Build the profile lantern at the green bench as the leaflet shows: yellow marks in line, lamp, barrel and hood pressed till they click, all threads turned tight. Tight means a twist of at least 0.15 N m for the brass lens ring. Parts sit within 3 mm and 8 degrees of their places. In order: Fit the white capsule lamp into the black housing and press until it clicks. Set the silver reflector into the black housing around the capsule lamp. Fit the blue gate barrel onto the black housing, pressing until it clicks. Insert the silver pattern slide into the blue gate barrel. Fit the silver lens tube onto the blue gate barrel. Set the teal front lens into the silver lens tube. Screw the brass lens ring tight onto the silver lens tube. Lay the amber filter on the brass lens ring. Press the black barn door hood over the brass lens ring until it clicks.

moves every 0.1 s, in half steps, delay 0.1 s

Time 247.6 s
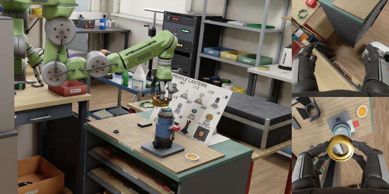C517 R529628661500600501537501407052t519467646i518535646m482535647r482466646e459591640 L382642775563577507484522404126t518574647i518426647m482426647r482574647e359619700

R496498499498500501500t500537484i500447474m500447473r500552474
Rt500538484i500446473m500446472r500553473
hold
hold
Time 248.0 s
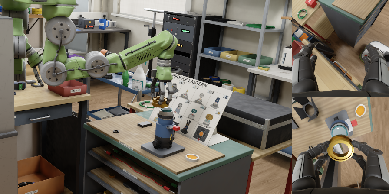C517 R529628661500600500537500407052t519468646i518535646m482535647r482466646e459590640 L382642775563577507484522404126t518574647i518426647m482426647r482574647e359619700

hold
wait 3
R503500503503500495500
R510500505505500488500
R517502509505500482500
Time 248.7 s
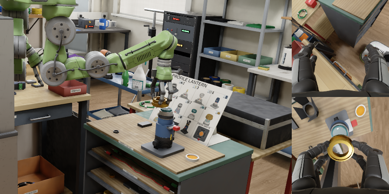C517 R530628662502600501537500407052t519468646i518535646m482535647r482466646e459593640 L382642775563577507484522404126t518574647i518426647m482426647r482574647e359619700

R522504512506500477500
R517514509505500482500
R510522505505500488500
R504524501502500493500
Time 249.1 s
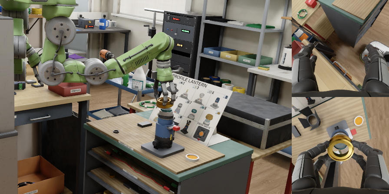C517 R534630664515599504537499407052t519468646i518535646m482535647r482466646e457600640 L382642775563577507484522404126t518574647i518426647m482426647r482574647e359619700

R502522499
R502512499
R506504500501500502500
R509502501497500509500
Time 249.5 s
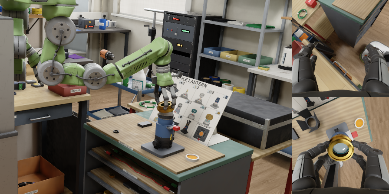C517 R535634664517598505537499407052t519468646i518535646m482535647r482466646e458603640 L382642775563577507484522404126t518574647i518426647m482426647r482574647e359619700

R509504501495500518500e533460511 Le500502500
R507506502494500521500
R504508501494500521500
R499510498496500514500
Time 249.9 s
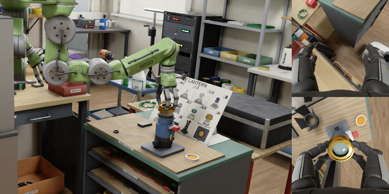C517 R537636665504600501537500407052t519468646i518535646m482535647r482466646e465595643 L382642775563577507484522404126t518574647i518426647m482426647r482574647e359620700

R498506499
hold
hold
hold
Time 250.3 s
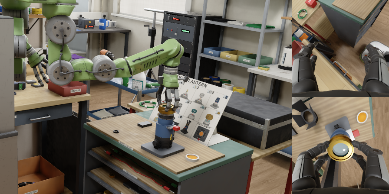C517 R537636665500600500537500407052t519468646i518535646m482535647r482466646e466594643 L382642775563577507484522404126t518574647i518426647m482426647r482574647e359619700

hold
R497506497
R497508497502504499500
R497508497502522499500
R497508497501546502500
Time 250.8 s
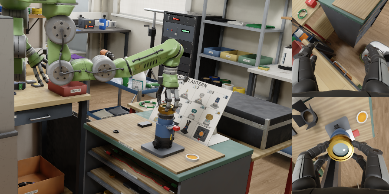C517 R537636665501600500535500406052t519468646i518535646m482535647r482466646e466595643 L382642775563577507484522404126t518574647i518426647m482426647r482574647e359619700

R499508498501576502500e502508499
R499508498502598501500e502512499
R497508497502610499500e499512498
R497508497502614499500e498510499
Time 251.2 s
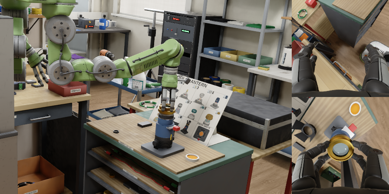C517 R537636665500600500480500402052t519468646i518535646m482535647r482466646e466596643 L382642775563577507484522404126t518574647i518426647m482426647r482574647e359620700

R497508497502616499500e498504499
R497508497502616499500e498504499
R497508497500616500500e500508500
R497508497501616502500e500508500
